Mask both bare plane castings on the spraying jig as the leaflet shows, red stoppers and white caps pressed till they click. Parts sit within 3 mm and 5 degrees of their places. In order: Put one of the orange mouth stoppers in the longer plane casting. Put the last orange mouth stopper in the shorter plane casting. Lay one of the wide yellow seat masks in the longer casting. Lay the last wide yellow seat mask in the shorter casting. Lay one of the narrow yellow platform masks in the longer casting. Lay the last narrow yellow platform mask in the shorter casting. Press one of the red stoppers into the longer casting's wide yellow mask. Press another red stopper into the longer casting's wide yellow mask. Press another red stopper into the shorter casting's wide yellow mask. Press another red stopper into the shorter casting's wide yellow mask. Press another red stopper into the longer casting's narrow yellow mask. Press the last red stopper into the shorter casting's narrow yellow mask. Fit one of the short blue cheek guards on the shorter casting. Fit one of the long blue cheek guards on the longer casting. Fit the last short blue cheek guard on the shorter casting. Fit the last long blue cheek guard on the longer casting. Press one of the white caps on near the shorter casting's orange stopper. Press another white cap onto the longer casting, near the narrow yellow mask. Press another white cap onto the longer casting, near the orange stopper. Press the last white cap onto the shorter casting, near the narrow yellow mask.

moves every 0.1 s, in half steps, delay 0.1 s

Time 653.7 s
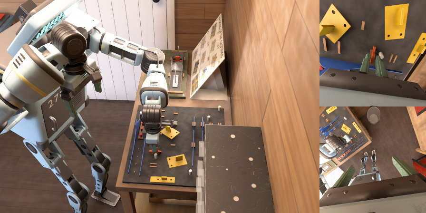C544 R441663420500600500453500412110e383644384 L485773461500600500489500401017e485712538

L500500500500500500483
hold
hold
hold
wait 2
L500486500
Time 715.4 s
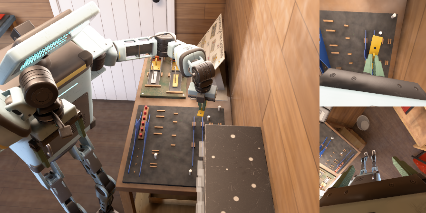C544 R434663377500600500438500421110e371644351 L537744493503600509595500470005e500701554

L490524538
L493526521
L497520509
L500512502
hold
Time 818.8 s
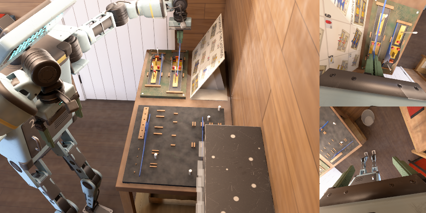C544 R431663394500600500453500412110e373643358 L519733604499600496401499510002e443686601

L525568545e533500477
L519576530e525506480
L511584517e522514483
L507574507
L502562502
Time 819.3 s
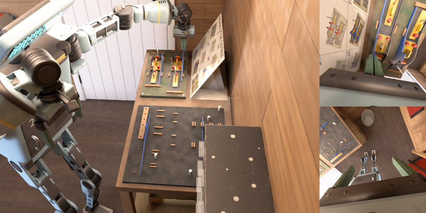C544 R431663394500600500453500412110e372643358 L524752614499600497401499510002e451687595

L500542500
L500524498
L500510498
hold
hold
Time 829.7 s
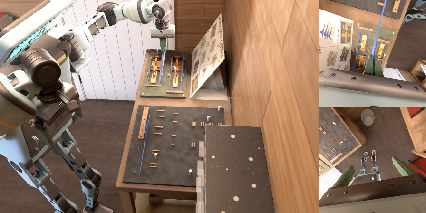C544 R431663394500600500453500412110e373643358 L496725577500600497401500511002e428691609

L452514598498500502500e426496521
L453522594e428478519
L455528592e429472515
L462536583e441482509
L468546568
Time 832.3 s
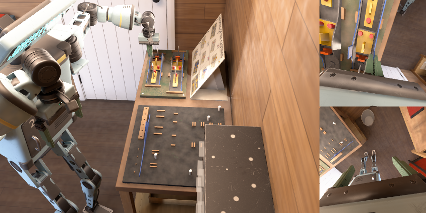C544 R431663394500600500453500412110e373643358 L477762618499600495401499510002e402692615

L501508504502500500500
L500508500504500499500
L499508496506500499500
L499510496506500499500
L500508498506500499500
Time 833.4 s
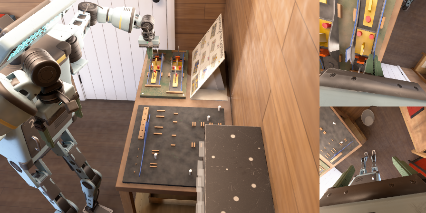C544 R431663394500600500453500412110e373643358 L477765618499600500401499510002e403692615

hold
L500496500
L500484498e494506501
L500470498
L499452494
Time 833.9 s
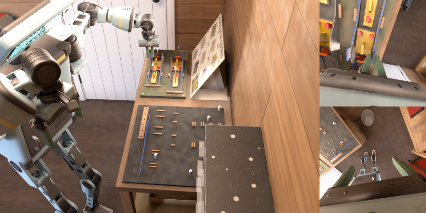C544 R431663394500600500453500412110e372643358 L477763618500600500401500510012e402692615

L498438488
L500434472e496494501
L499442454500500500504e498498500
L500454433e502496500
L499462415e508496499
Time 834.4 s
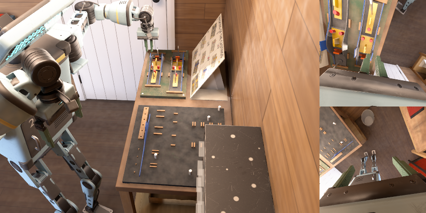C544 R431663394500600500453500412110e372643358 L477748610500600501401500510016e400690615

L499470401e516498500
L498478393e526498498
L499486389e536498497
L499496389498500502500e546498495
L501496387e552498494
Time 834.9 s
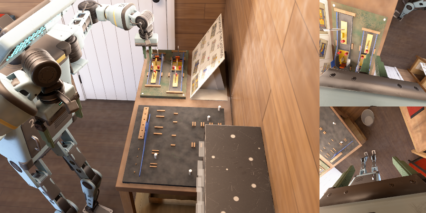C544 R431664394500600500453500412110e373643358 L476742582500600501401500510016e405690614

L499498387e563496489
L497502387e569496486
L497504387e578496478
L499506387
L499510389
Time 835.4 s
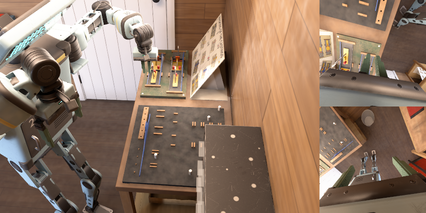C544 R431663394500600500453500412110e372643358 L476742552500600500400500510016e423689611

L499508389
L499508389
L499512389
L499514389
L499516389
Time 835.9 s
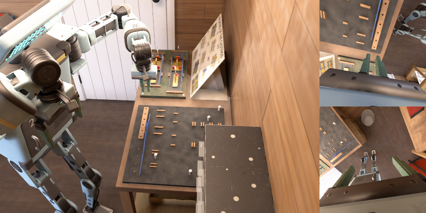C544 R431663394500600500453500412110e372643358 L475745521499600500400499510016e449687596

L500520391e581500409
L498524395e571500408
L500528405
L499532425
L498536446
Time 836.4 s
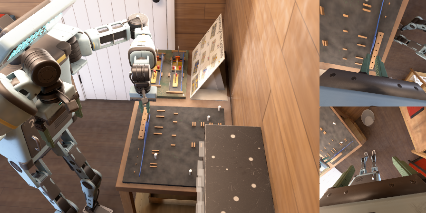C544 R431663394500600500453500412110e372643358 L475751494499600500401499510016e469688572

L500530470
L500520486
L501510496
hold
hold
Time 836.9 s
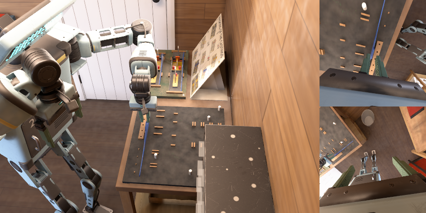C544 R431663394500600500453500412110e372643358 L475757488499600500400499510016e473691564

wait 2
L500512500
L498526500
L498538502
L500540500
L500534500
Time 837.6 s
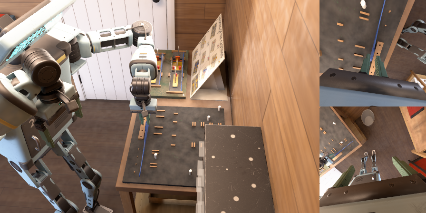C544 R431663394500600500453500412110e373643358 L475762488499600500400499510016e473693564

L500524500
hold
hold
L500500500500500500484
hold
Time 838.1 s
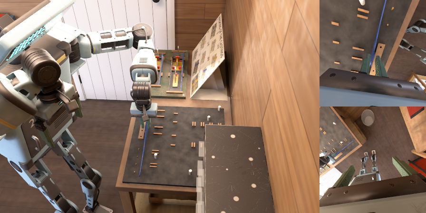C544 R431663394500600500453500412110e372643358 L474767488499600500401499510016e473696563

hold
hold
hold
hold
L500488500
L501474504
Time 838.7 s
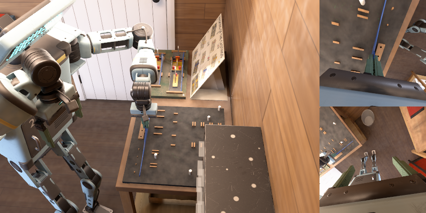C544 R431663394500600500453500412110e372643358 L474767488499600500401499510002e473696563

L504458516
L507450531e487470532
L512452555
L517458574
L519466588
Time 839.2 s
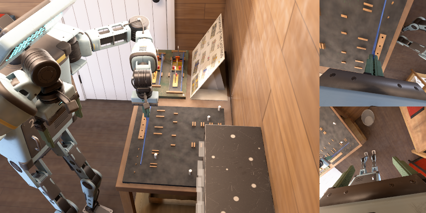C544 R431663394500600500453500412110e372643358 L477756497499600500401499510002e470690571

L523470600500500500500
L525476601
L526480603500500500500
L524484604
L524486604500500500500
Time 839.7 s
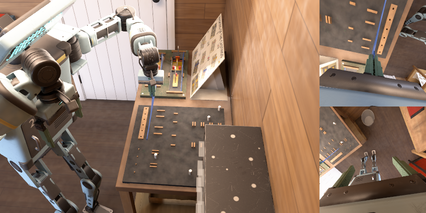C544 R431663394500600500453500412110e372643358 L483748524499600499401500510002e454688592

L524488604
L526488603500500500500
L526490605498500500500
L526492605
L526492603e455504523
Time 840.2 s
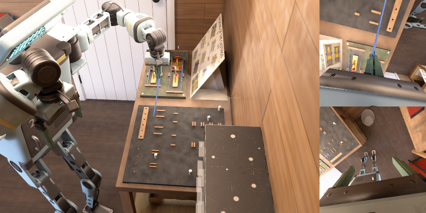C544 R431663394500600500453500412110e372643358 L490745552499600498401499510002e436687605

L526494605e460508518
L524494606
L524496606500500500500
L526498603
L526500605
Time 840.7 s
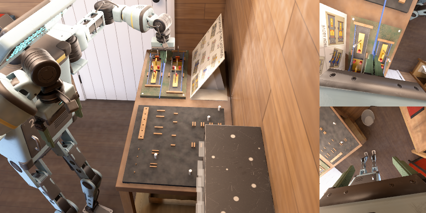C544 R431663394500600500453500412110e372643358 L497744581499600497401499510002e426688610

L526502605
L526506603500500500500e506506497
L524514593
L520520582
L515530560
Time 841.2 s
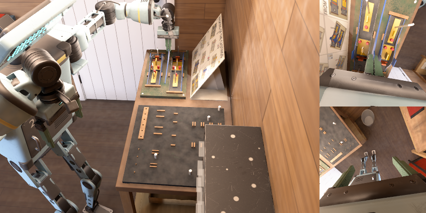C544 R431663394500600500453500412110e373643358 L504746608498600496401499510002e427688609

L510540541
L507548521500500498500
L503552506
L502540498
L500526498
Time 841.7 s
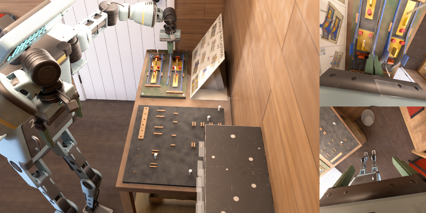C544 R431663394500600500453500412110e373643358 L506758616499600496401499510002e431688608

hold
L500502500
L500500500
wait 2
L502502500
L504506499
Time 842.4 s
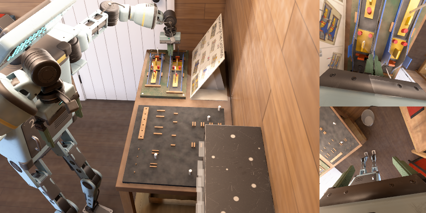C544 R431663394500600500453500412110e373643358 L506760615499600496401500510002e432688607

L504508501502500502500
L504508501
L502510500
L500510500
L500510500
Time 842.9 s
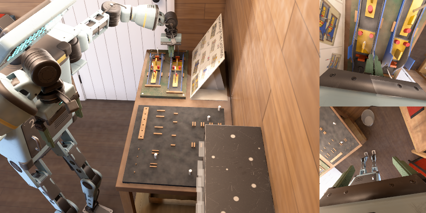C544 R431663394500600500453500412110e373643358 L507762616498600497401499510002e433689606

L502508502
L501508504
L500508502502500500500
L500508498504500499500
L500510498506500499500
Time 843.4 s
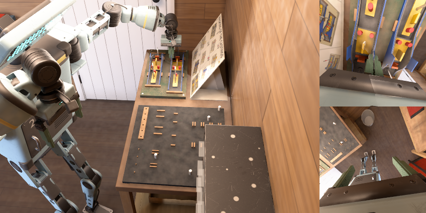C544 R431663394500600500453500412110e373643358 L507765616499600498401499510002e434689606

L500508498
L500504500502500500500
L500504500
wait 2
L500504500502500500510
L500502500
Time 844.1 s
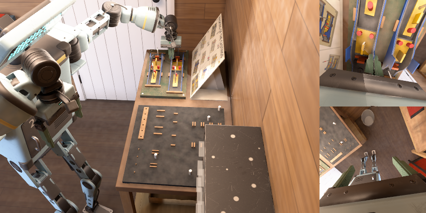C544 R431663394500600500453500412110e373643358 L507766615499600500401499510002e434689606

hold
L500496500
L500484500
L500470498498500500500
L499456492
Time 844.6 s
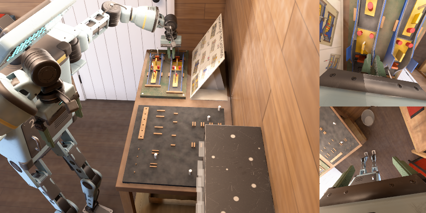C544 R431663394500600500453500412110e373643358 L507764615499600501401499510012e433689606

L497446480
L495450450
L490462423500498500514e485506508
L487474403500496500500
L486482393500496500500
